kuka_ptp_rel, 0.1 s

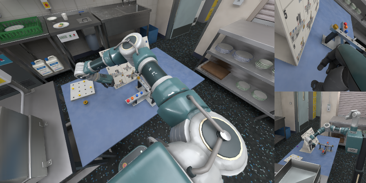R joints 93 14 -120 70 -93 98 -25, 589 -123 113, 0 -1 -100, -17 -99 1, 14, tips 15 26 124, 15 67 125, 6 44 74, -10 40 66, -22 39 60. Torso joints 797. Base. Head -35 54. Camera 115 -44 648, 48 -33 -82, -57 -82 0

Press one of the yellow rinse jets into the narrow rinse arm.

PTP_REL {A1 -1.09, A2 -0.83, A3 0.98, A4 -1.16, A5 -2.72, A6 -0.39, A7 -3.45}
GRIP(14.0)
SET_torso({t1 1.5})
